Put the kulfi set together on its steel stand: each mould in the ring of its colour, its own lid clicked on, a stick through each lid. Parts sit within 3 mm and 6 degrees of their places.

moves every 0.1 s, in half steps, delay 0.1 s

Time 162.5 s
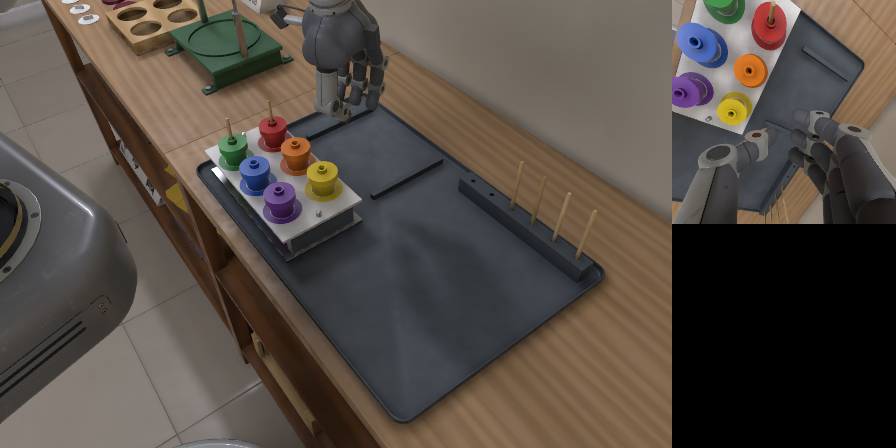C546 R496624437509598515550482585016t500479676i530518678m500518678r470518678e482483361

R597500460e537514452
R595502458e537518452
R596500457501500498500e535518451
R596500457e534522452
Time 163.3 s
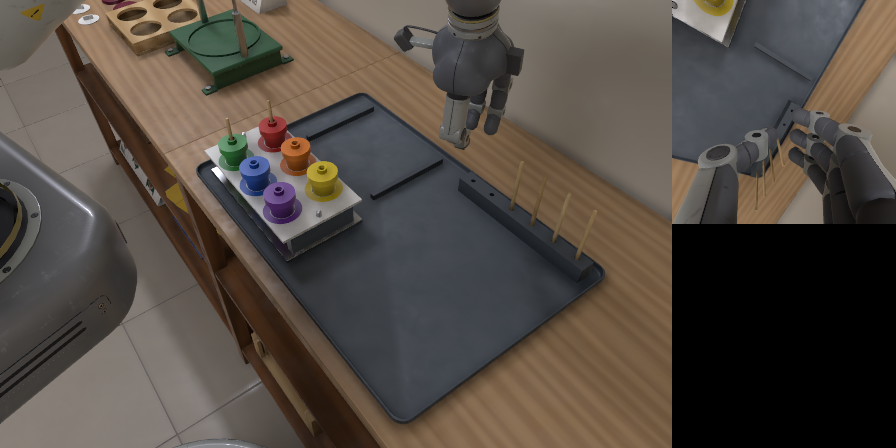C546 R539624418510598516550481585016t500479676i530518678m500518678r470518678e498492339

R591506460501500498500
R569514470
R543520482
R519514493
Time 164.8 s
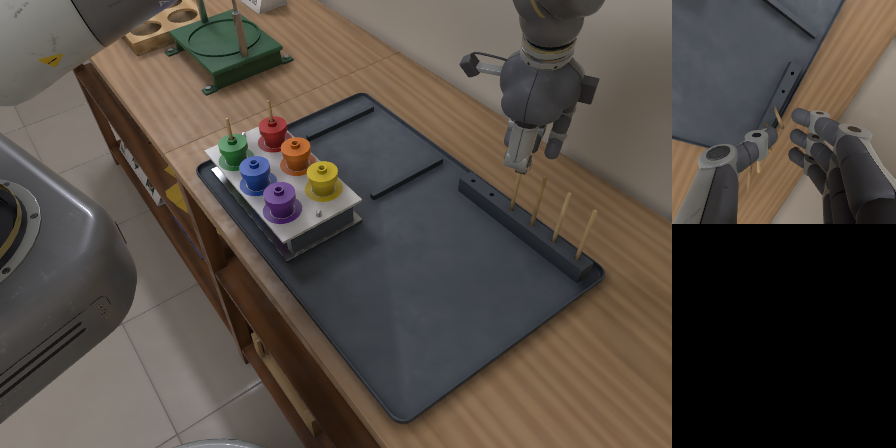C546 R557629410510598517550480584016t500479676i530518678m500518678r470518678e505502333

R497528503
R498514499
R498504499
hold
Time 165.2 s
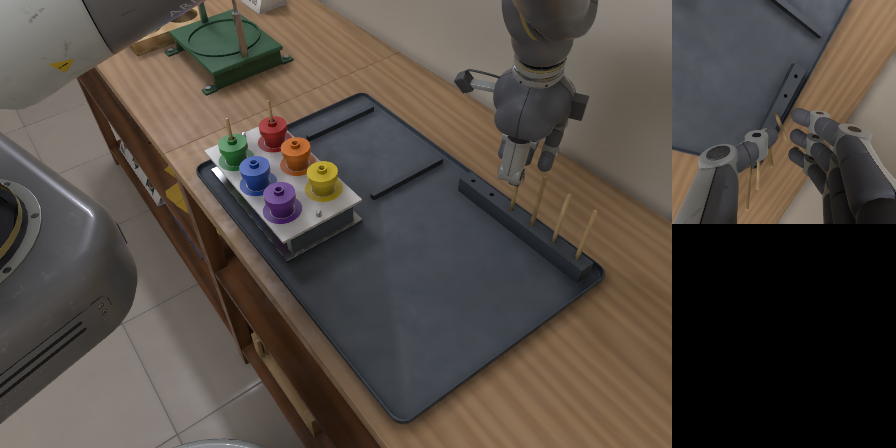C546 R556635410510598517550480585016t500479676i530518678m500518678r470518678e506505335

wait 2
Rt500506500i500495500m500494500r500495500
hold
Ri500495500m500494500
Rt500506500i500495500m500494500r500495500
Rt500506500i500495500m500494500r500495500
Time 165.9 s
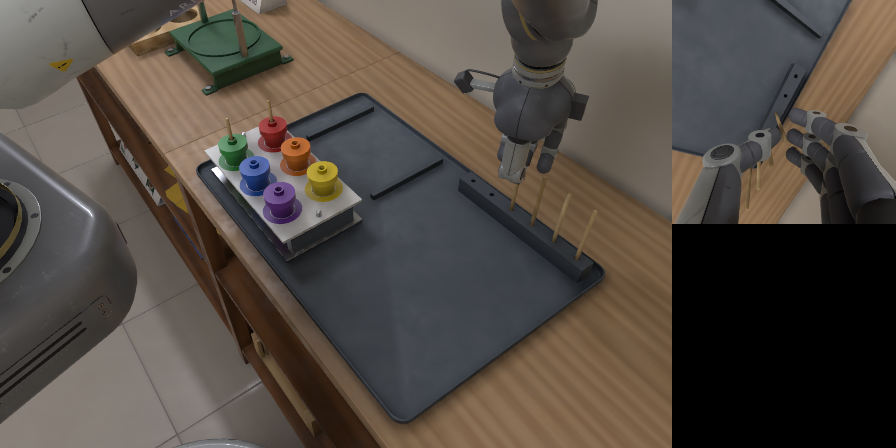C546 R556635411510598517550480584006t500484676i530514678m500513678r470514678e506505335

Rt500501499i500495500m500499499r500495500
Rt500502499i500498500m500497499r500498500
Rt500504498m500495498
R500482500i500501499
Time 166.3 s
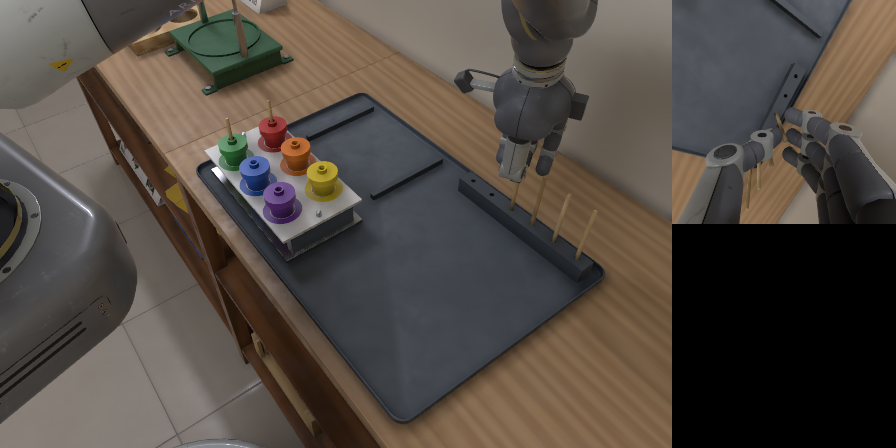C546 R556635411510598517550480584003t500486676i530509678m500512679r470509678e506505335

R500452500e492476485
R479438503
R441444510
R412458513
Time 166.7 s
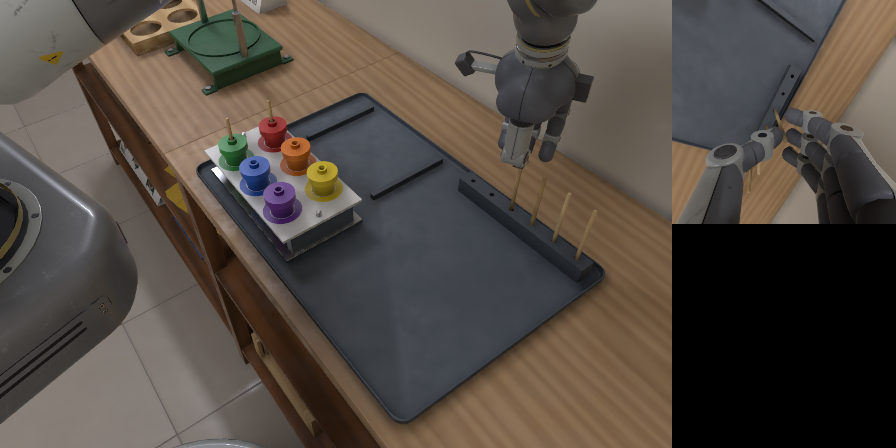C546 R554627411510598517550480584002t500487676i530510677m500512679r470509678e504500333

R399468515
R399474515
R400478514e461452514
R400478514e461456514
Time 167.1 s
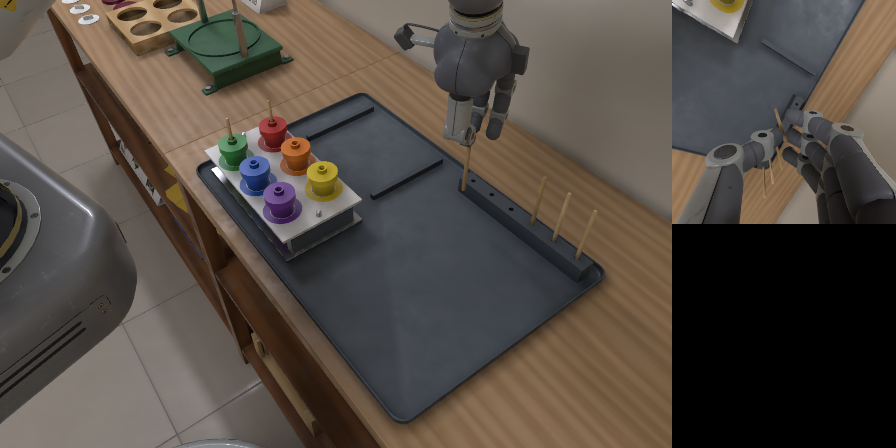C546 R533619414511598517550480584002t500487676i530510677m500512679r470509678e494485336

R397478514e456456517
R397478514
R399478515
R399478515
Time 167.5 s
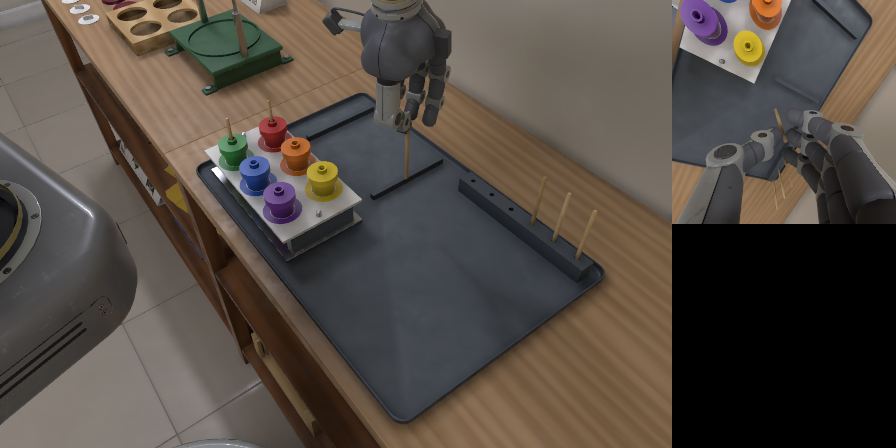C546 R511614417511598517550480584002t500487676i530510677m500512679r470509678e484475340

R397478514
R397478514
R399478515e454472516
R399480515
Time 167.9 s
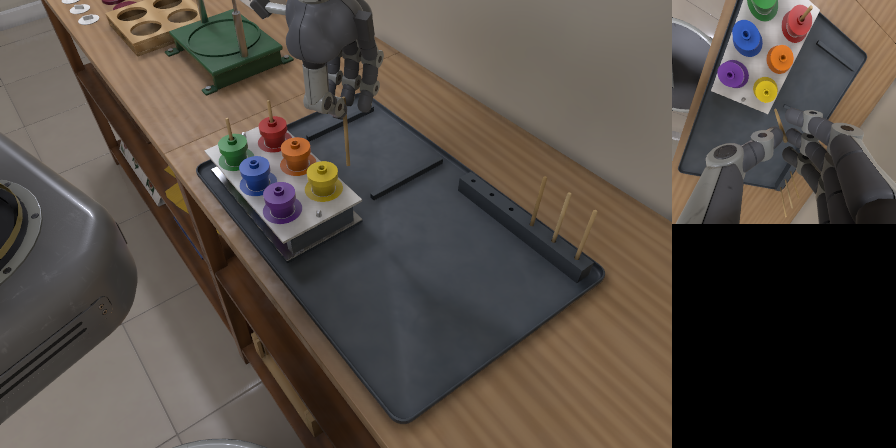C546 R488609421511598517550480584002t500487676i530510677m500512679r470509678e471466345

R400480514
R397484514
R397490514
R416504511
